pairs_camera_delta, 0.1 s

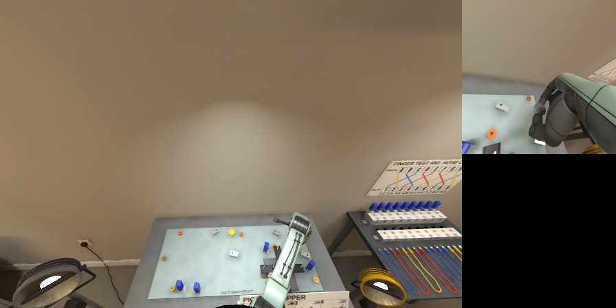R 336 416 915, 0 80 60, 57 -49 66, 11, tips 23 35 129, 24 76 130, 8 54 76, -13 52 67. Base. Camera 1068, 0 -80 -60

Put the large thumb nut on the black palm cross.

position x=-8 y=+9 z=-12 rotation rx=-0.6 ry=+7.4 rz=+5.5 grip=-11 thumb thumb_x=+0 thumb_y=+3 thumb_z=-2 index index_x=+1 index_y=-6 index_z=-2 middle middle_x=+0 middle_y=+0 middle_z=+0 ring ring_x=+0 ring_y=-1 ring_z=+1 | base forward=+0 left=+0 turn_left=+0.0
